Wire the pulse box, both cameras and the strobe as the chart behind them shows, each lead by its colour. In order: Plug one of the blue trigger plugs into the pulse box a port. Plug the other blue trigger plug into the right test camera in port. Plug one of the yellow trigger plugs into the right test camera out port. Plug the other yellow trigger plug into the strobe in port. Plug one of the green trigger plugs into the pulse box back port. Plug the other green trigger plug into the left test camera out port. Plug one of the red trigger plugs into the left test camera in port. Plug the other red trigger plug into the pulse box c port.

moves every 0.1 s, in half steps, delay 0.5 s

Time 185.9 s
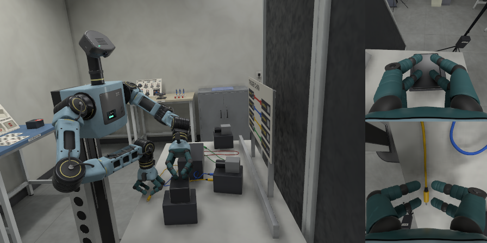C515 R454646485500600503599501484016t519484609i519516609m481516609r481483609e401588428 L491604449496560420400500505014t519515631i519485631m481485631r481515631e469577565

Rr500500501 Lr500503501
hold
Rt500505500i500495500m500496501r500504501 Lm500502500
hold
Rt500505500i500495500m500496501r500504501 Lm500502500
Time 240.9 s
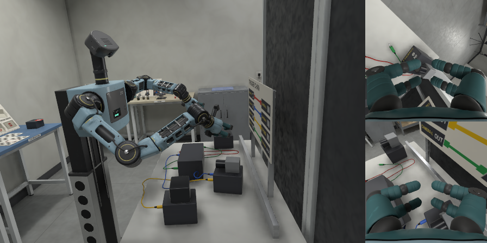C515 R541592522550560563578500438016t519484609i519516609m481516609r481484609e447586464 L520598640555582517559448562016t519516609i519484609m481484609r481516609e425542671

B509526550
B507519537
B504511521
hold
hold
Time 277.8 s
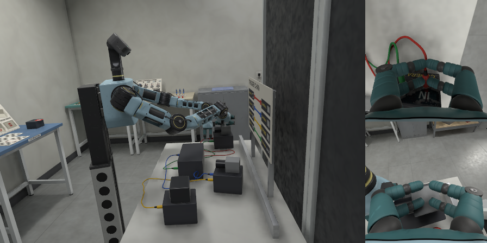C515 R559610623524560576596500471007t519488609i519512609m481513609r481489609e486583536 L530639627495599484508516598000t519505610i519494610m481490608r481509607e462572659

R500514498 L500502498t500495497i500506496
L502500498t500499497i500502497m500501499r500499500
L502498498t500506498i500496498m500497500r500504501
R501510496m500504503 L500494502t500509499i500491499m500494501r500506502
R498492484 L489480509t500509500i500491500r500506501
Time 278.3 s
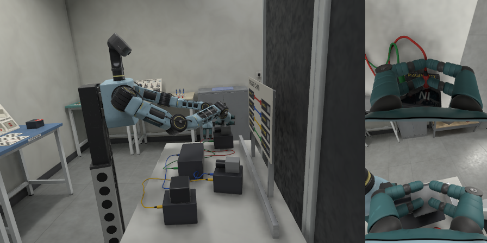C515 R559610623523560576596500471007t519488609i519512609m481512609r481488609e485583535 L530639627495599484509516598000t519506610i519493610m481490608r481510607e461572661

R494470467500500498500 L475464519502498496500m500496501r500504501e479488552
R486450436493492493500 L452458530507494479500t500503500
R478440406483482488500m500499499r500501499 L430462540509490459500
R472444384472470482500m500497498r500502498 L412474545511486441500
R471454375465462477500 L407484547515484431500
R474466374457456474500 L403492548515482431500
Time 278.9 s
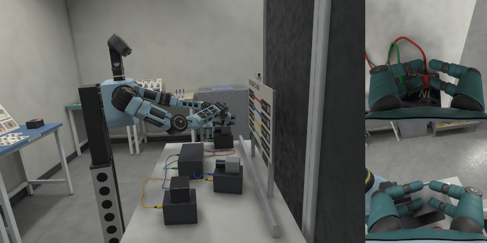C515 R559610622523561576596500471007t519488609i519512609m481513610r481487610e485583535 L529638628495599485508516598010t519513609i519487609m481486608r481514609e461572662

R478474374453452474500m500499499r500501499 L397496551514482435500
R478478374449450473500 L386496554512482455500
R475480376447450471500 L380494557509482477500
R473482378447450471500 L380494557505484511500
R475484378447450471500 L386492556501484538500
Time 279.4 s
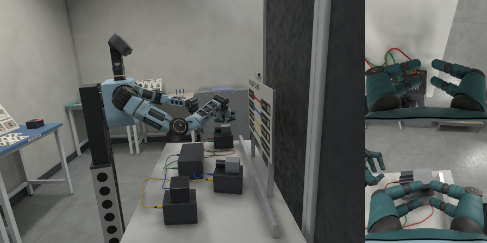C515 R556600603520568570598487485008t519488609i519512609m481513610r481487610e486583519 L517631637526596494504506600016t519516609i519484609m481484609r481516609e442572687

R475488378447448471500 L388492554497484556500
R477490380447448471500 L389492552494484560500
R475490380447448471500 L391492553494484550500
R473490380447450471500 L395494549496484534500
R471494377445450471500 L412498541497488520500
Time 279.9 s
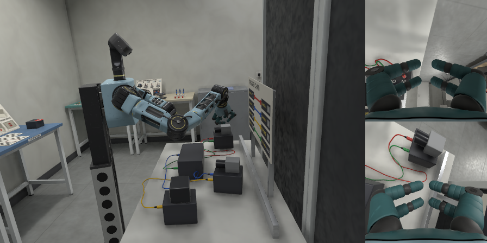C515 R551596577516586548591468527008t519488609i519512609m481512609r481488609e488577504 L494629649552585507491498600016t519516609i519484609m481484609r481516609e416567701

R471496377445450471500 L431500532499492510500
R471498375447450471500 L457500521
R474502374449452471500
R474504372451454472500
R472508369451454474500
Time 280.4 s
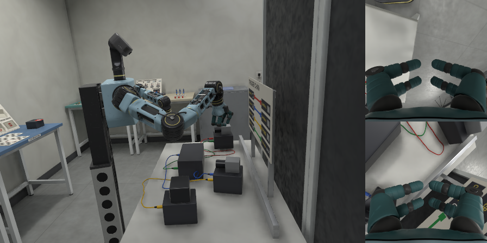C515 R546594550524595520565469569008t519488609i519512609m481512609r481488609e483570488 L471628660519598508481496598016t519516609i519484609m481484609r481516609e404556705

R470512373457460476500
R469518377464468481500
R475526398477478489500
R482534421
R490528452
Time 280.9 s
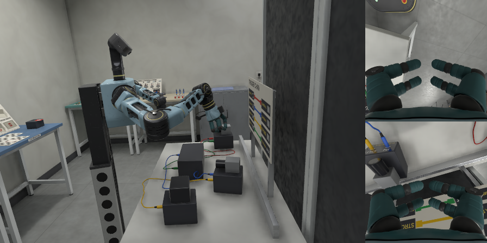C515 R541594523543590497529490595008t519488609i519512609m481512609r481488609e469561468 L462628665515599508478496597016t519516609i519484609m481484609r481516609e396550705

R495516475
hold
hold
hold
hold
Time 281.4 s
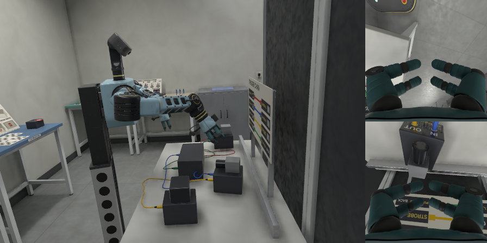C515 R536598499556582487507510599008t519488609i519512609m481512609r481488609e449540456 L461628665515599508478496597016t519516609i519484609m481484609r481516609e396550705

hold
hold
R500500502 L496500501
hold
hold
hold
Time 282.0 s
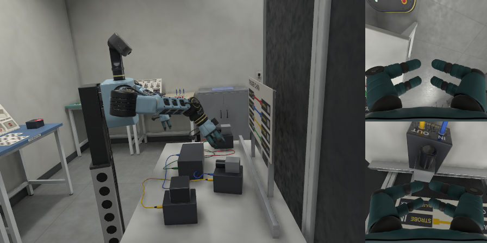C515 R536600496556582487507510599008t519488609i519512609m481512609r481488609e447537456 L462628665515599508478496597016t519516609i519484609m481484609r481516609e396550705

hold
B499499498
B497494488
B493487473
B489479457
B486472445
B483468435
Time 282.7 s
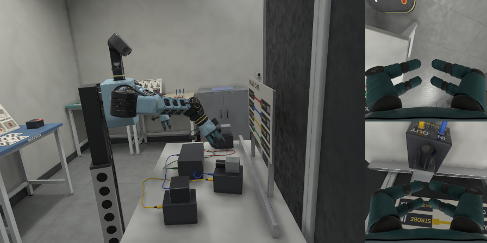C515 R536600496556582487507510599008t519488609i519512609m481512609r481488609e447538456 L461628665515599508478496597016t519516609i519484609m481484609r481516609e396550705

B481465429
B480465427
B481466430
B483469437
B486474447
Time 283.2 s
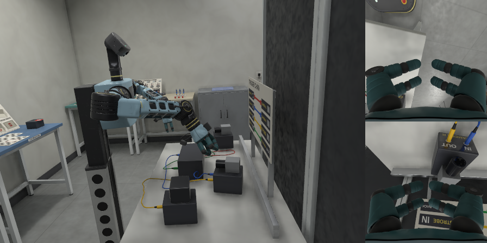C515 R523600473554582481519511598008t519488609i519512609m481512609r481488609e430537442 L469628649516599506489496599016t519516609i519484609m481484609r481516609e408549696

B489481460
B494488475
hold
hold
hold
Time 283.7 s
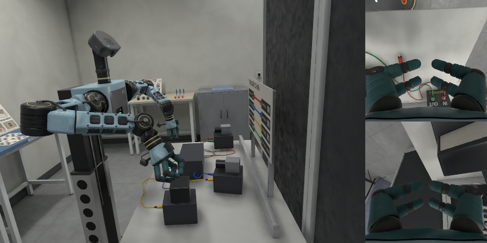C515 R486601424547582468542510590008t519488609i519512609m481512609r481488609e389538420 L478628609517599502514495599016t519516609i519484609m481484609r481516609e432549671

hold
hold
hold
hold
hold
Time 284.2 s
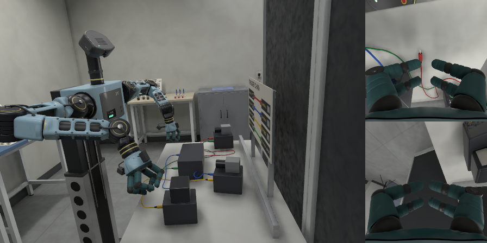C515 R472600412545582464550510586008t519488609i519512609m481512609r481488609e375538415 L479628597517599501522496597016t519516609i519484609m481484609r481516609e437549662

hold
hold
hold
L497506497500500513500
L497518491500500525500
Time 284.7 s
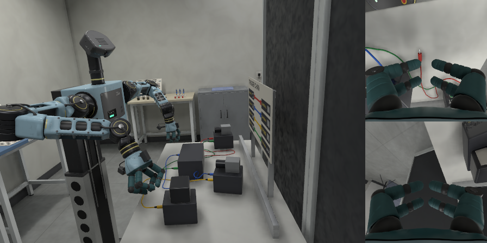C515 R472601412545582464550510586008t519488609i519512609m481512609r481488609e375538415 L479628597517599501522496597016t519516609i519484609m481484609r481516609e438550662

L499540484500500532500
L499558477499500530500
L497562480501498521500
L496552489
L496532495
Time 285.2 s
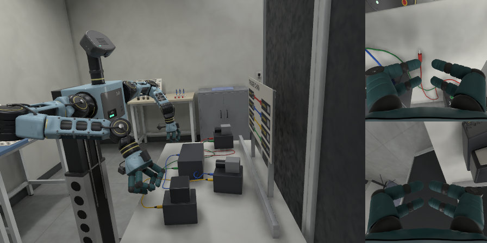C515 R472600412545582464550510586008t519488609i519512609m481512609r481488609e375538415 L479629597513599501522496597016t519516609i519484609m481484609r481516609e438550661

L496516499
hold
hold
hold
L502516499
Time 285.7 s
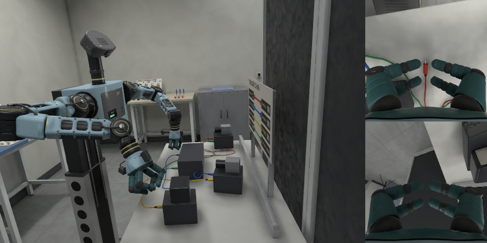C515 R473601412544582464550510586008t519488609i519512609m481512609r481488609e375538415 L478640593496600501522500598016t519516609i519484609m481484609r481516609e446559656

L504532501
L504542499
L502538499
L500530500
L498522501
hold
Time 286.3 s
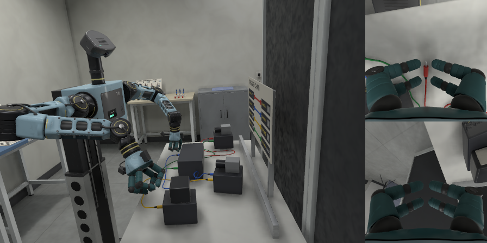C515 R472600412545582464550510586008t519488609i519512609m481512609r481488609e375538415 L478642593496600501522500598016t519516609i519484609m481484609r481516609e447561656

L497506503
hold
hold
hold
Lt500495500i500505500m500504501r500496501
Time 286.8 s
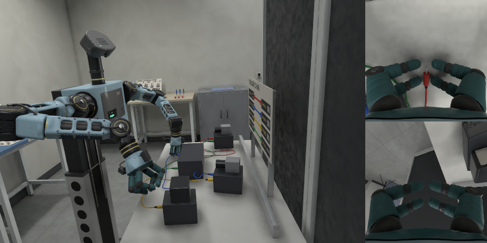C515 R472600412545582464550510586008t519488609i519512609m481512609r481488609e375538415 L479650593496600501522500598016t519516609i519484609m481484609r481516609e448564654

L498502501
Lt500495500i500505500m500504501r500496501
Lt500495500i500505500m500505500r500495500
Lt500495500i500505500m500499500r500501500
Lt500495500i500505500m500499500r500501500
Lt500496500i500505500
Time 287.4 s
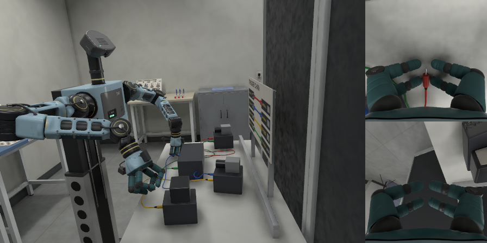C515 R472601412545582464550510586008t519488609i519512609m481512609r481488609e375538415 L479650593497600501522500598012t519514609i519486609m481486609r481514609e448564654

Lt500500499i500501499m500503499r500497499
Lt500499498i500502497m500505498r500495498
hold
hold
hold
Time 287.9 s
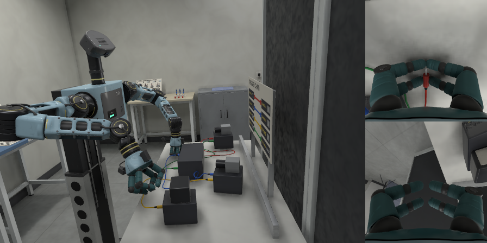C515 R472601412545582464550510586008t519488609i519512609m481512609r481488609e375538415 L479650593497600501522500598000t519506609i519493609m481488608r481513608e448564654

L494494502498498501500t500498498i500504497m500506497r500494497
L487484504t500497497i500505496m500507496r500493496
L468472505498492501500t500497498
L446464501500484500500
L426462493500466500500i500504497
L418462481501450502500
L426468462501432502500
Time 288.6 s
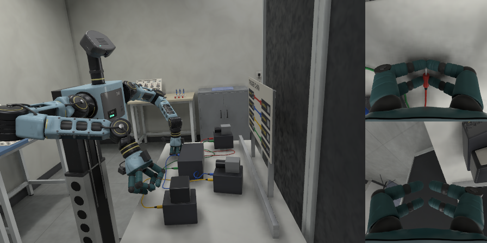C515 R472601412544582464550510586008t519488609i519512609m481512609r481488609e375538415 L479650593496600501521500598000t519506608i519494608m481489608r481511608e448564654

L443474443501420502500
L461482427500412500500
L474486416500410500500
L481488407498412501500e546568442
L487490399498414501500e552574428
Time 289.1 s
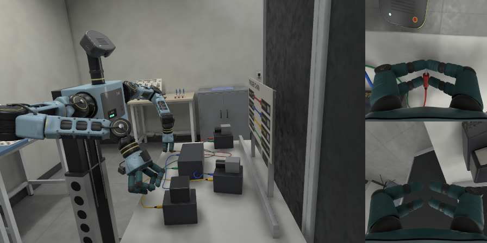C515 R472600412545582464550510586008t519488609i519512609m481512609r481488609e375538415 L466642591497600500500500600000t519506607i519494607m481489608r481511608e443559658

L490494387498416501500
L491496379500420500500
L491498368500428500500
L491498360500436500500
L491500353497448499500
